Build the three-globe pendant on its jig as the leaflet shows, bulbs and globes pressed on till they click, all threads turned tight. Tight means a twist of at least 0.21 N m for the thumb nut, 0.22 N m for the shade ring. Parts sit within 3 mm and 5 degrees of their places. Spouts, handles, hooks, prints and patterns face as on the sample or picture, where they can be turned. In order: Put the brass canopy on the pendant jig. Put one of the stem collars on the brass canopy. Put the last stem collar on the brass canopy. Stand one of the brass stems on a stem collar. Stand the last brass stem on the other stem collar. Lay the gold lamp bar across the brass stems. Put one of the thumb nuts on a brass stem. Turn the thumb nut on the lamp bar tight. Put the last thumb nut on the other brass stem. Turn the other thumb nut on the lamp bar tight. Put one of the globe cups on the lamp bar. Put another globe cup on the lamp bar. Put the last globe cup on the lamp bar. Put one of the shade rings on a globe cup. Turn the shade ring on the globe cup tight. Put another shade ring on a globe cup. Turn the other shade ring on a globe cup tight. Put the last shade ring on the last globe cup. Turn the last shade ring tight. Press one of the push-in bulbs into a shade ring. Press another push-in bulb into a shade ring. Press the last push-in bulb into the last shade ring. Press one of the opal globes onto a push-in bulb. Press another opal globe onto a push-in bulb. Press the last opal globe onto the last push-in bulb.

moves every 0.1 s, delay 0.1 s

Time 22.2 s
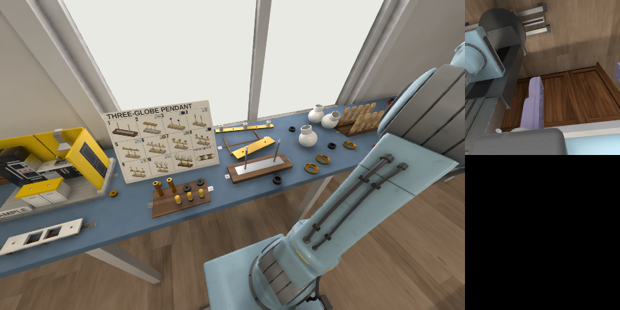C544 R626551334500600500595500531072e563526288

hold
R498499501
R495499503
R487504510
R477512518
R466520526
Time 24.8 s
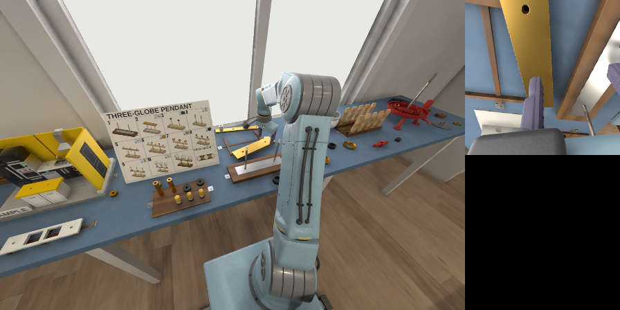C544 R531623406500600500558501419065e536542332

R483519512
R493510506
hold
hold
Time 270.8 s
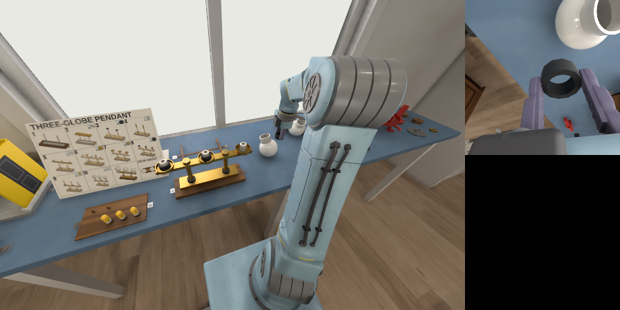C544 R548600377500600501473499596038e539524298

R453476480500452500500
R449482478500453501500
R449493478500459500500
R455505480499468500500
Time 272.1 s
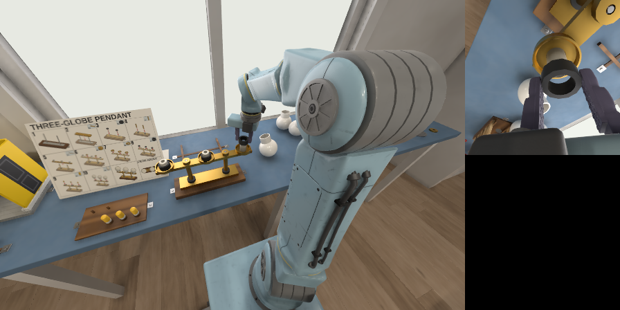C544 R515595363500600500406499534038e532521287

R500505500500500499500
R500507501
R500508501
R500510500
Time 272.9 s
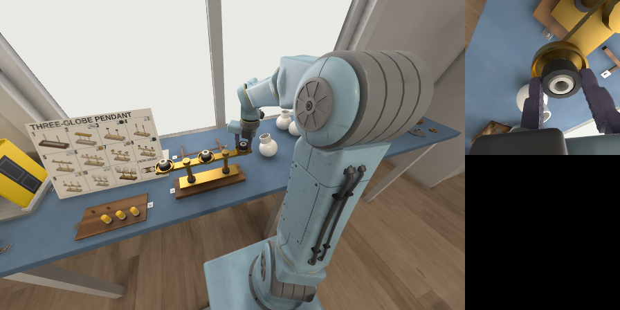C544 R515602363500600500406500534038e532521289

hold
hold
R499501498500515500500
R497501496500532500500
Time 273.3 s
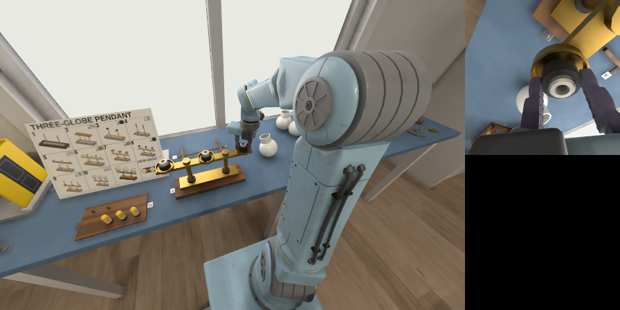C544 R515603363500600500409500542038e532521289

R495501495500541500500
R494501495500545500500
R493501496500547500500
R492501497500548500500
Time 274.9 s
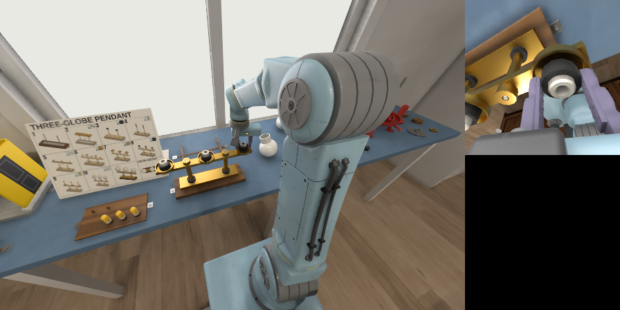C544 R506603366500600500599500485038e528522293

R503501508500552500500
R504501507500552500500
R506501506500552501500
R507501505500553501500
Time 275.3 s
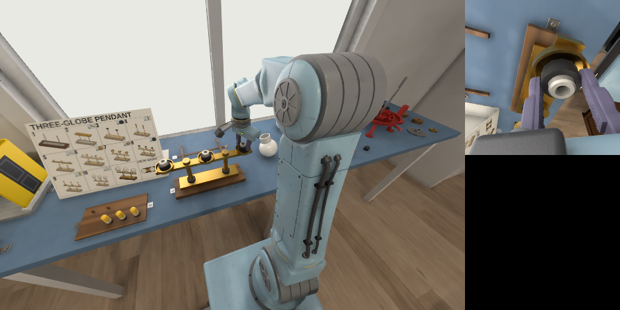C544 R508603369499600500560500420038e527523295

R508501503500554500500
R508501501500553500500
R508501500500552500500
R508501498500551500500
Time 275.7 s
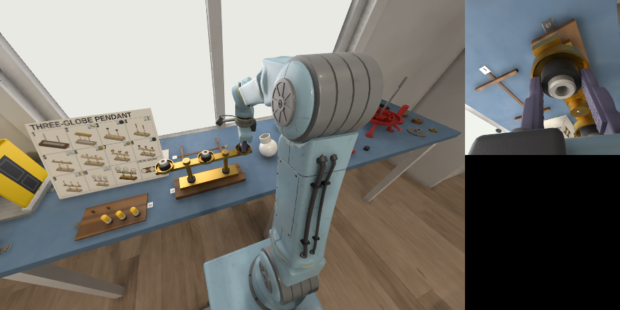C544 R511603370499600500484500401038e526523295

R507501497500551500500
R506501495500552500500
R505501494500551500500
R504501493500550500500
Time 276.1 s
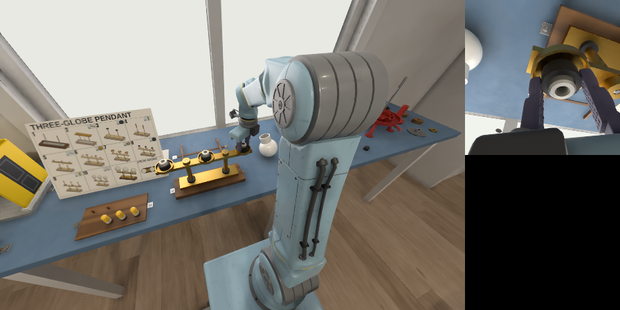C544 R514603368500600501420500440038e526522292

R503501493500546500500
R501501494500541500500
R500501495500528500500
R500501498500512500500
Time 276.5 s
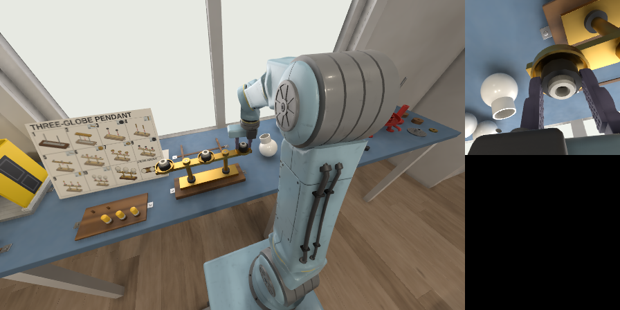C544 R515603365500600501400500494038e526522290

R500501499500503500500
hold
R500500500
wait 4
R500500500500500500510
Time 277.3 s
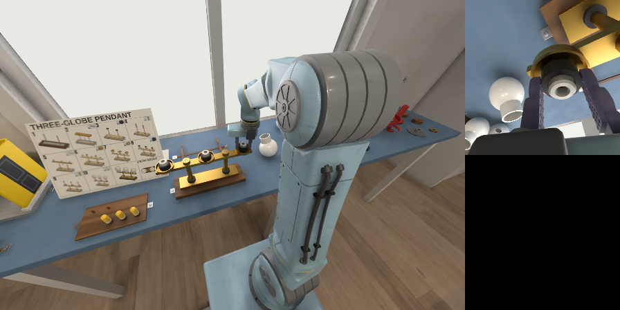C544 R515603365500600501400500497038e526522290

hold
R500501500
hold
R500500501500494500500
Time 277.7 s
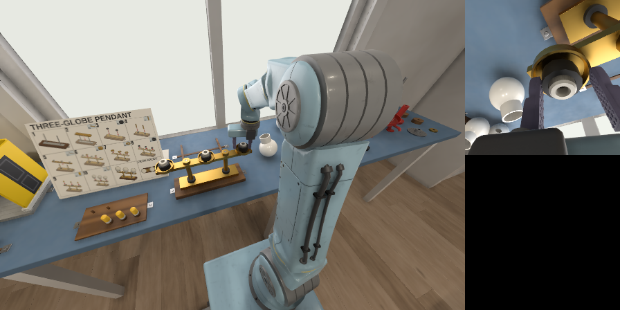C544 R515603365500600501400500497048e526522290

R501499504500483500500
R501499506500471500500
R499499508499460500500
R497499509499453500500
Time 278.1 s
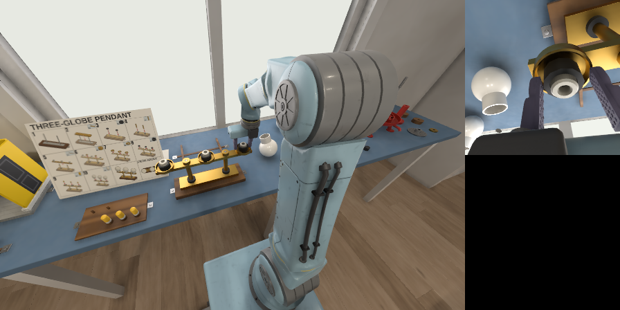C544 R516603367500600500410500457048e526522292

R494500509500450500500
R492500507500448500500
R491500505500447500500
R490500504500446500500
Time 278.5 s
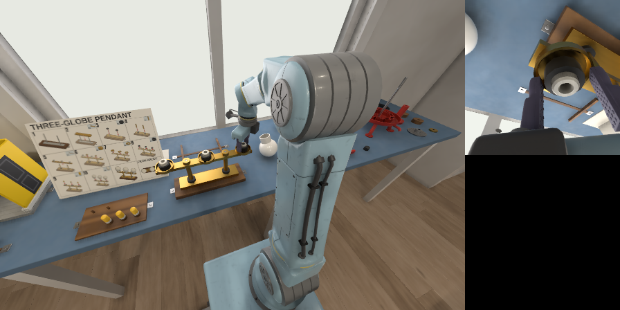C544 R512603370500600500466500406048e526523295

R490500501500447500500
R489500499500446500500
R490500497500446500500
R490500495500446500500
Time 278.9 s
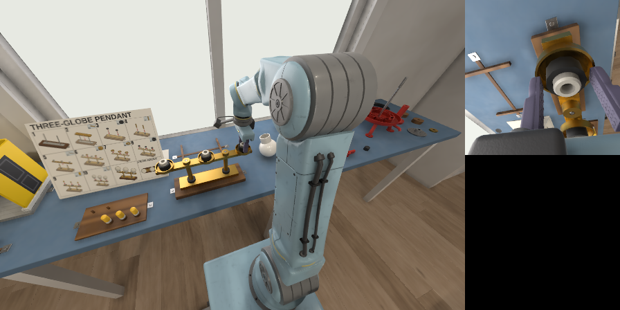C544 R508603370500600500544500410048e526523296

R492500493500447500500
R494500491500447500500
R495500490500448500500
R497500490500448500500
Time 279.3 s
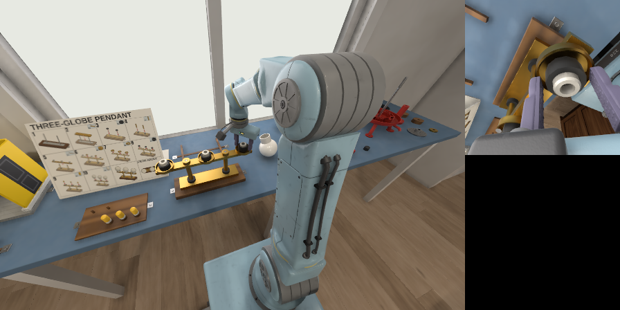C544 R505603367500600500595500469048e527523294

R499500490500449500500
R501500490500449500500
R503500491500450500500
R505500492500452500500
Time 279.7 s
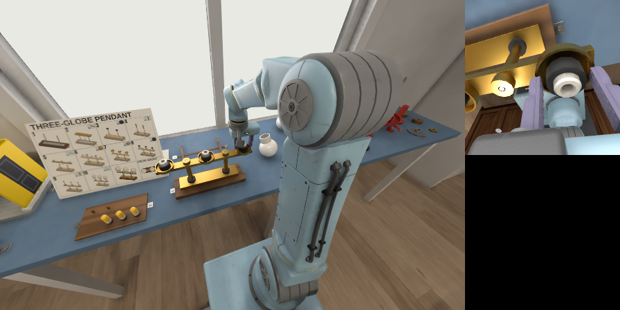C544 R505603362500600500590500543048e528522290

R506499492500453500500
R507500493500452500500
R508500495500452500500
R508500497500455500500
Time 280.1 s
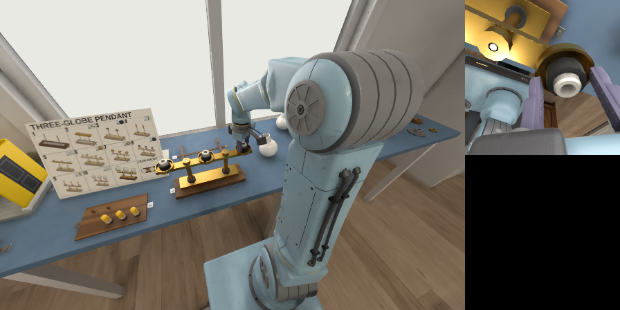C544 R508603360500600500540500592048e530521287

R507500499500461500500
R506500502500470500500
R503500503500484500500
R501500502500495500470
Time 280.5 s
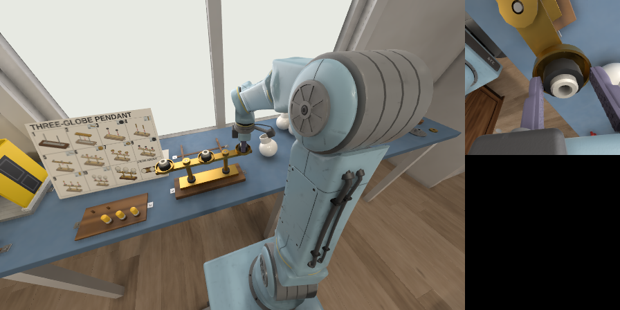C544 R510603360500600500496500600048e530521287

hold
hold
hold
hold
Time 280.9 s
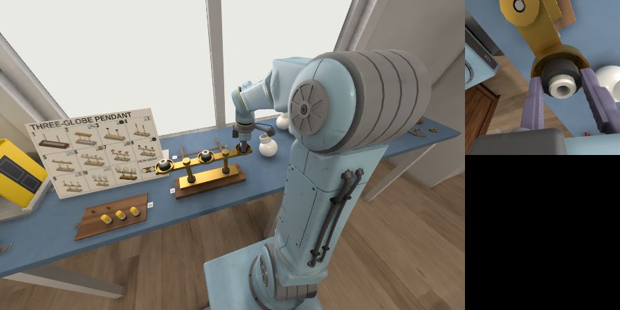C544 R511603360500600500496500600038e530521287

hold
R500500500500503500500
R498500500500514500500
R496500501500526500500
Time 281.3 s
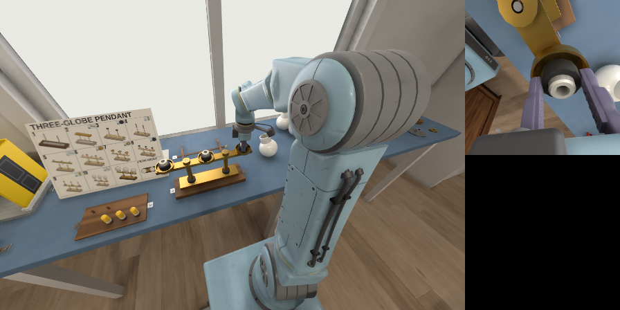C544 R510603360500600500505500600038e530521287

R494500501500537500500
R493500502501543500500
R493500504500547500500
R494500505500548500500
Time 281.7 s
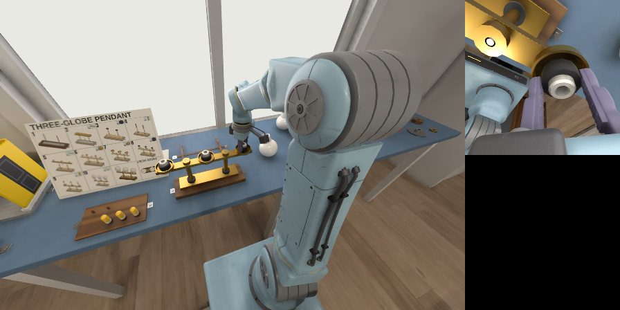C544 R507603361500600499562501579038e529521289

R495500505501548500500
R496500506500549500500
R497500507500550500500
R498500507500551500500
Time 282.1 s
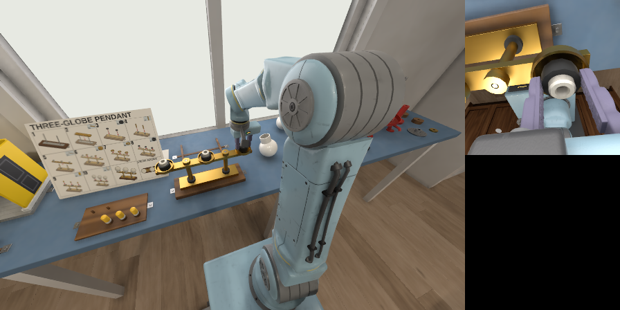C544 R506603364500600500599500517038e528522291

R499500507500551500500
R501500507500552500500
R502500507500552500500
R503500506500553500500
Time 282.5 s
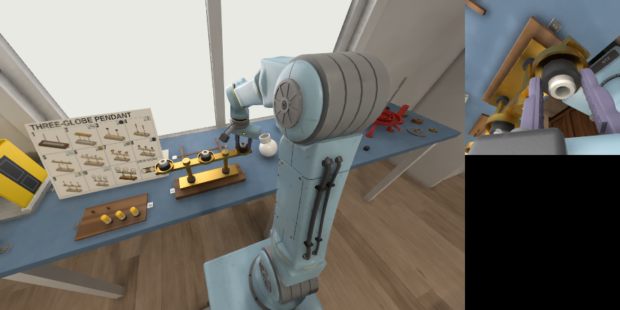C544 R507603368500600500583500444038e526523294

R504500505500552500500
R505500504500553500500
R506500503500554500500
R506500501500554500500
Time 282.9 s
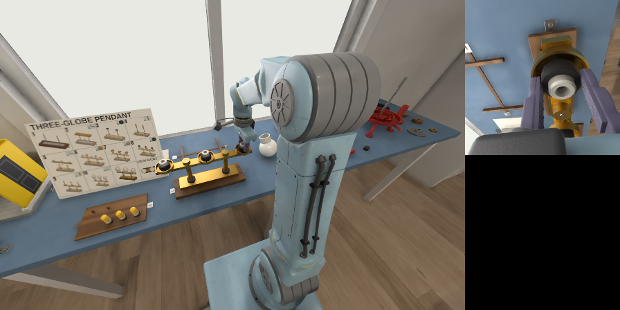C544 R510603370500600500518500402038e525523295

R506500499500553500500
R506500498499553500500
R505500497499552500500
R504500496500552500500
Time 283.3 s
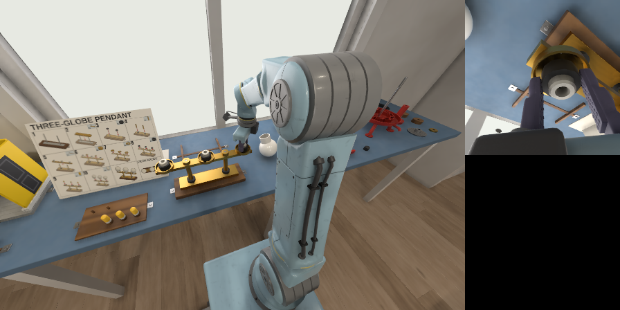C544 R513603369500600500443500418038e525523294

R503500495500552500500
R502500494500550500500
R501500495500544500500
R500500496500536500500
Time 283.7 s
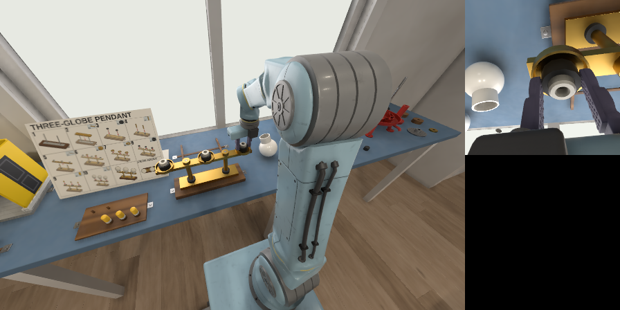C544 R515603366500600500403500477038e526522291

R499500498500523500500
R499500500500510500500
hold
hold
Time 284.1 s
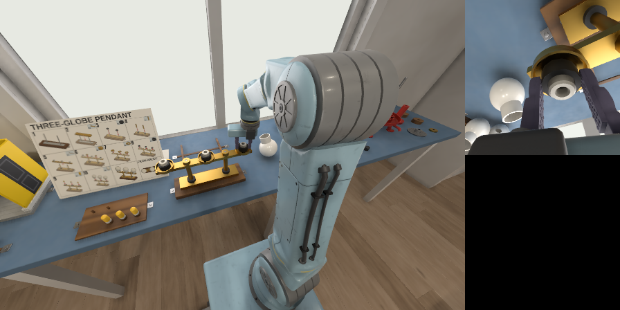C544 R515603365500600500400500497038e526522290

R500500500
hold
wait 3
R500500501500500500510
hold
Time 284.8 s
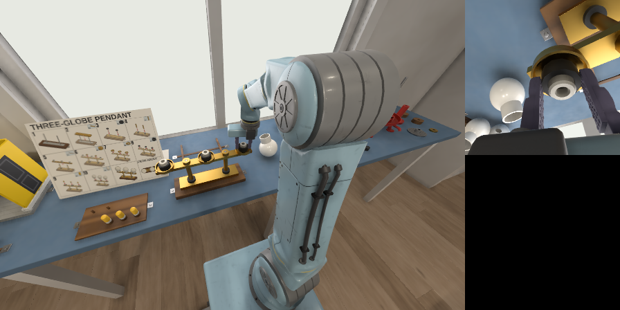C544 R515603365500600500400500497038e526522290

hold
R499500501
R500500502500495500500
R502499504500484500500
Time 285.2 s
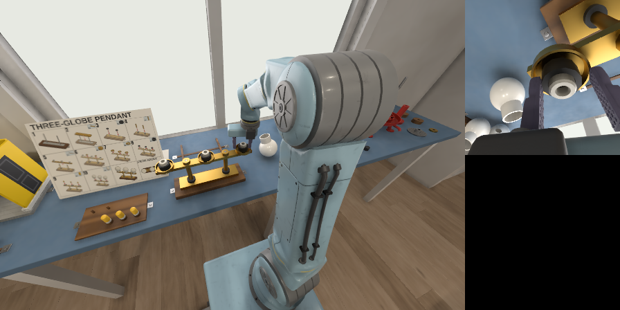C544 R515603365500600500400500494048e526522290

R502499506500471500500
R499500508500460501500
R496500509500452500500
R494500508500450500500
